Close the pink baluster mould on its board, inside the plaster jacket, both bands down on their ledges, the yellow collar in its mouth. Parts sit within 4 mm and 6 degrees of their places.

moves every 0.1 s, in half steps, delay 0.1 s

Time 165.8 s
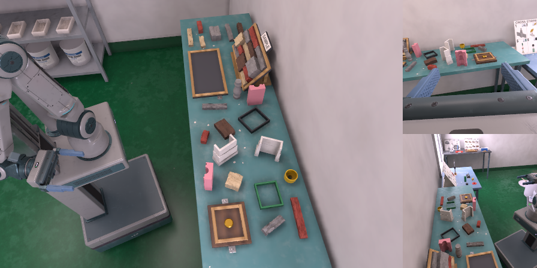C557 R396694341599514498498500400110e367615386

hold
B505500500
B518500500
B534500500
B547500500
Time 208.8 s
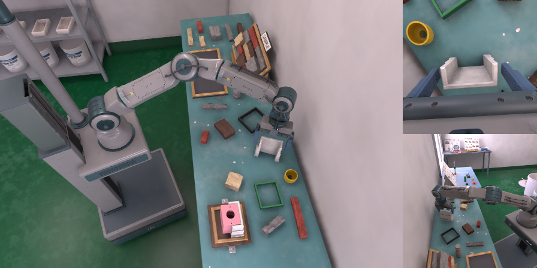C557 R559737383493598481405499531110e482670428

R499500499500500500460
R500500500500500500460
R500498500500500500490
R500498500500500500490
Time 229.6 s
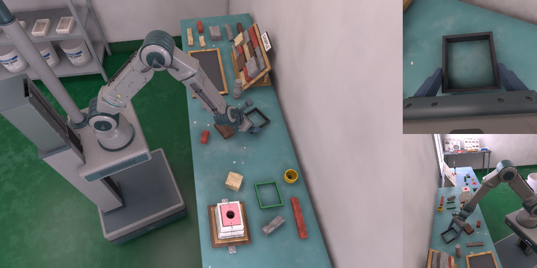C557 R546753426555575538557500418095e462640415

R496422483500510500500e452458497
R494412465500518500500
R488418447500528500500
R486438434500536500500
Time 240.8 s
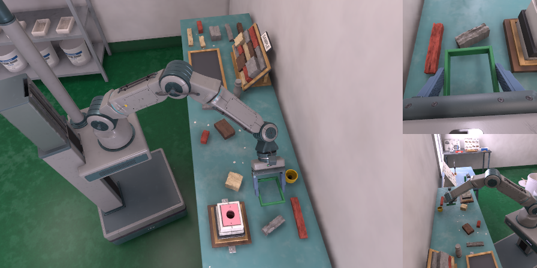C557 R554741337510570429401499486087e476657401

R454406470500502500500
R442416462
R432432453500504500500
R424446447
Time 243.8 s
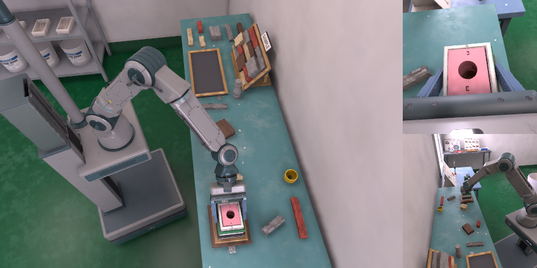C557 R515734311507570429400499490087e456636393

hold
hold
hold
R500500500500500500521
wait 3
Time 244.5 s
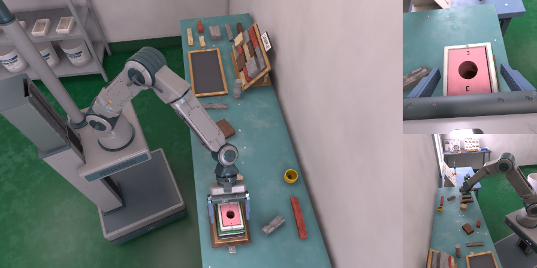C557 R515734311507570429400499490108e456636393

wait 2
R499486507
R498470514
R497446524
R499428531
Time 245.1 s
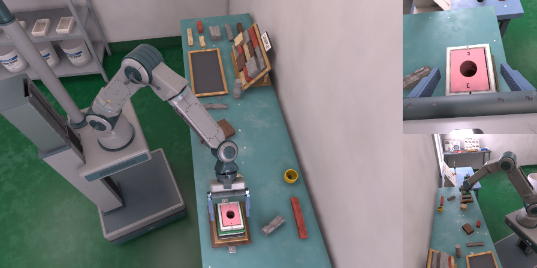C557 R515730313507570429400499490108e454635394

R510422540500496500500
R526432549500490500500
R549462556497480500500
R572494561497474500500
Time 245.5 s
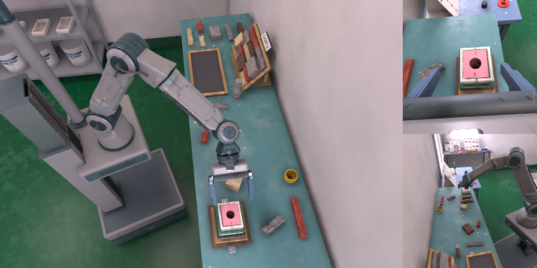C557 R519715323511570429401500485108e446628397

R586518560497470500500
R594528559496466499470
R593532561497464497500
R593532564497464497500
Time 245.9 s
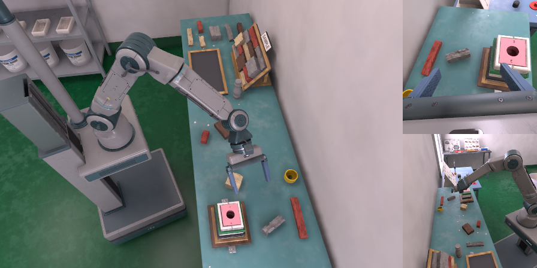C557 R535718334525568431406499465106e450631401

R592532562497466497500
R593530564497466497500
R593530564499466499500
R590530561499466499500
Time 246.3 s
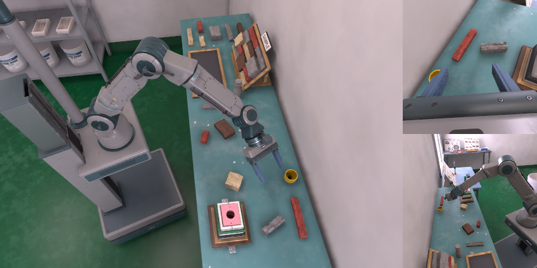C557 R557725349545566439420499440078e459637403

R578528553497470497500
R564528546498476496500
R540532527500484497500e528528517
R519536512
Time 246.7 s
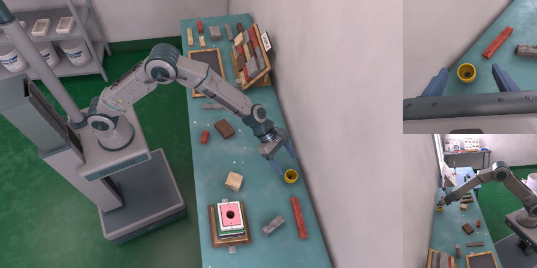C557 R573732360557565449433500426078e467644405

R504528504
R500518500
R499508499
hold
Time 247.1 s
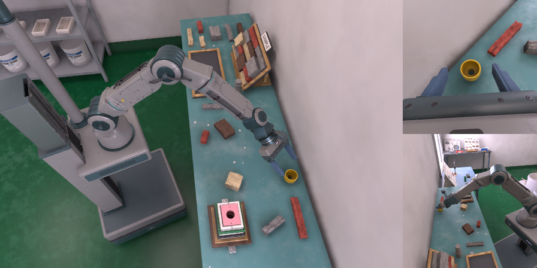C557 R574737361558565450435500424078e470648408

hold
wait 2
R504512496
R509526492
R515540489
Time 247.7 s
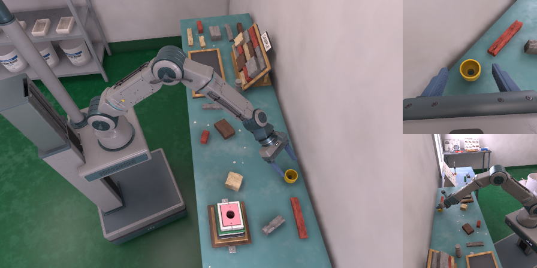C557 R574739360558565450434500425078e471649408

R518548486
R516546485
R513538488
R509524492
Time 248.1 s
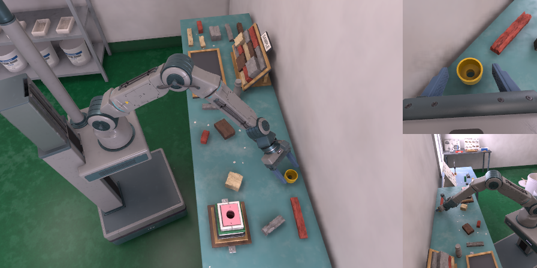C557 R578749357557565450434500425078e476656408

R504516496
R503506497
hold
hold
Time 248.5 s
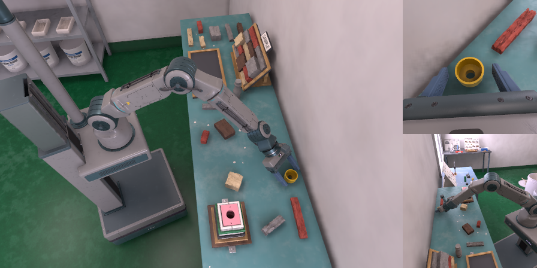C557 R579751357558565450434500425078e478660408

hold
R500500500500500500460
R500500500500500500460
R500500500500500500460
R500500500500500500460
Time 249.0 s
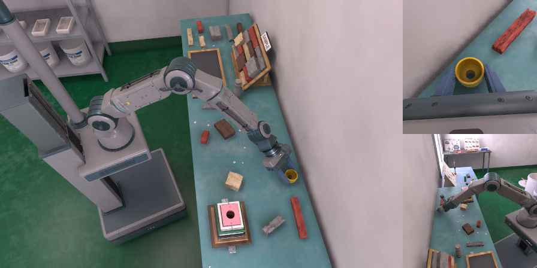C557 R579751357558565450434500425048e479660408

R500500500500500500490
R500500500500500500490
R500500500500500500490
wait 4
R499486499
R497468500
R491442495
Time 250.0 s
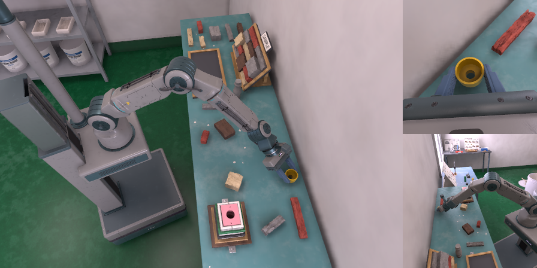C557 R579750357558565450434500425047e478659407

R485424490
R469414478500498500500
R453416466
R435428456
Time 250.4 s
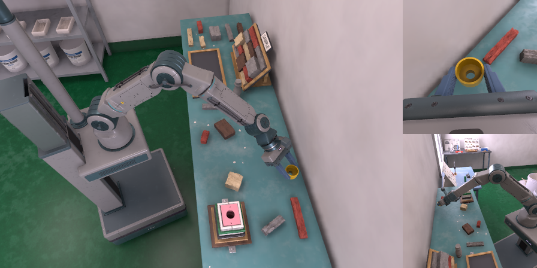C557 R574734353558564450435500424047e471649403

R424444447
R418460441
R414470440500498500500
R414474440
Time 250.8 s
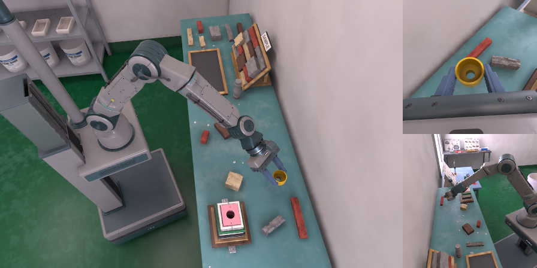C557 R558722342558564451435500424047e458636399

R416474441
R421478444
R427482449e449474473
R426482451499498501500e436472452
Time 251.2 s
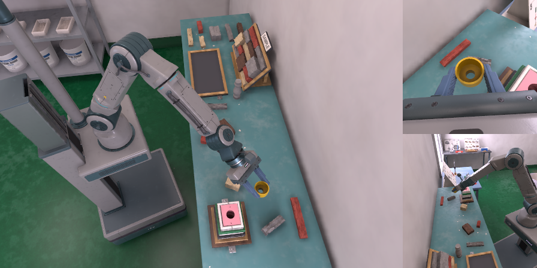C557 R541717330559565451436500423047e447629399

R419476444
R419476444
R426482448500498500500
R439496457
